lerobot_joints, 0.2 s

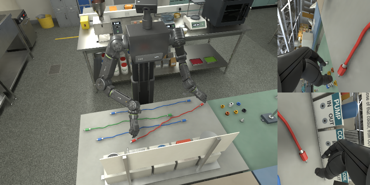R joints 11 30 -43 101 -16 -64 22, 496 -205 918, 22 -51 -83, 94 35 4, 18, tips 13 18 104, 13 60 106, 5 37 62, -9 33 55, -18 33 50. L joints -32 22 1 115 -35 -63 35, 302 414 902, -11 58 -81, -94 -32 -10, 17, tips 13 -18 105, 13 -60 105, 5 -37 63, -8 -33 56, -18 -33 50. Torso joints 909. Base. Camera 1070 -239 1932, -68 11 -72, 19 98 -3
{"right_j1.pos": 11.1, "right_j2.pos": 29.7, "right_j3.pos": -42.8, "right_j4.pos": 100.9, "right_j5.pos": -16.2, "right_j6.pos": -64.4, "right_j7.pos": 22.3, "right_grip.pos": 22, "right_thumb_x.pos": 12.8, "right_thumb_y.pos": 18.3, "right_thumb_z.pos": 104.4, "right_index_x.pos": 12.5, "right_index_y.pos": 60.1, "right_index_z.pos": 105.5, "right_middle_x.pos": 5.0, "right_middle_y.pos": 36.9, "right_middle_z.pos": 62.1, "right_ring_x.pos": -8.5, "right_ring_y.pos": 33.3, "right_ring_z.pos": 55.1, "right_little_x.pos": -18.2, "right_little_y.pos": 32.9, "right_little_z.pos": 50.4, "left_j1.pos": -32.3, "left_j2.pos": 21.8, "left_j3.pos": 0.6, "left_j4.pos": 115.2, "left_j5.pos": -35.2, "left_j6.pos": -62.8, "left_j7.pos": 34.9, "left_grip.pos": 22, "left_thumb_x.pos": 12.6, "left_thumb_y.pos": -18.3, "left_thumb_z.pos": 104.8, "left_index_x.pos": 13.1, "left_index_y.pos": -59.7, "left_index_z.pos": 105.4, "left_middle_x.pos": 5.0, "left_middle_y.pos": -36.9, "left_middle_z.pos": 62.7, "left_ring_x.pos": -8.5, "left_ring_y.pos": -33.5, "left_ring_z.pos": 55.6, "left_little_x.pos": -18.1, "left_little_y.pos": -32.7, "left_little_z.pos": 50.4, "t1.pos": 908.7, "forward.pos": 0.0, "left.pos": 0.0, "turn_left.pos": 0.0}

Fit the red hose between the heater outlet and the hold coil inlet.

{"right_j1.pos": 12.7, "right_j2.pos": 23.2, "right_j3.pos": -44.3, "right_j4.pos": 94.1, "right_j5.pos": -21.9, "right_j6.pos": -68.2, "right_j7.pos": 24.1, "right_grip.pos": 21, "right_thumb_x.pos": 12.8, "right_thumb_y.pos": 18.5, "right_thumb_z.pos": 104.4, "right_index_x.pos": 12.9, "right_index_y.pos": 59.1, "right_index_z.pos": 105.1, "right_middle_x.pos": 4.9, "right_middle_y.pos": 37.1, "right_middle_z.pos": 62.2, "right_ring_x.pos": -8.6, "right_ring_y.pos": 33.8, "right_ring_z.pos": 54.9, "right_little_x.pos": -17.7, "right_little_y.pos": 32.9, "right_little_z.pos": 49.9, "left_j1.pos": -32.6, "left_j2.pos": 21.1, "left_j3.pos": 0.7, "left_j4.pos": 115.0, "left_j5.pos": -36.4, "left_j6.pos": -62.7, "left_j7.pos": 35.6, "left_grip.pos": 21, "left_thumb_x.pos": 12.8, "left_thumb_y.pos": -18.2, "left_thumb_z.pos": 104.8, "left_index_x.pos": 13.0, "left_index_y.pos": -60.0, "left_index_z.pos": 105.5, "left_middle_x.pos": 5.4, "left_middle_y.pos": -36.9, "left_middle_z.pos": 62.5, "left_ring_x.pos": -8.5, "left_ring_y.pos": -33.5, "left_ring_z.pos": 55.8, "left_little_x.pos": -17.8, "left_little_y.pos": -32.7, "left_little_z.pos": 50.7, "t1.pos": 908.8, "forward.pos": -0.1, "left.pos": 0.1, "turn_left.pos": 0.0}
